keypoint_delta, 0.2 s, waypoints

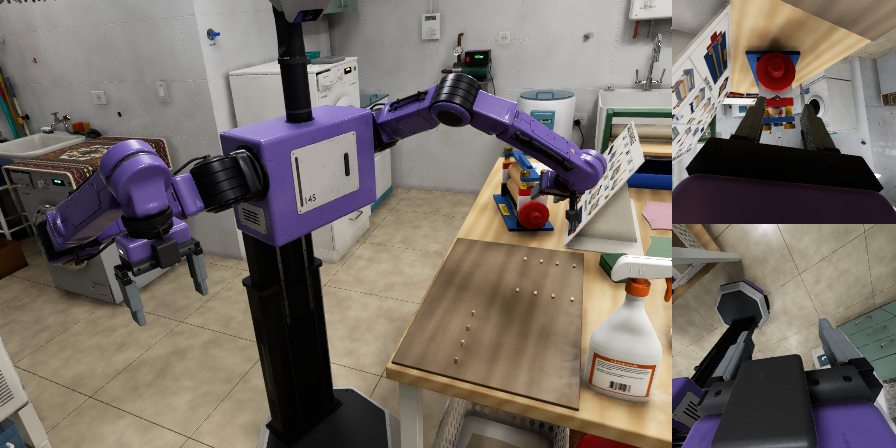R -294 391 618, 0 100 0, -72 0 -69, 94. L 520 498 1169, -3 60 80, -97 -21 13, 50. Base. Camera 661, -4 42 91, 100 9 0

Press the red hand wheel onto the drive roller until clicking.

R500500500 L501496499499499500499499500 B500500500
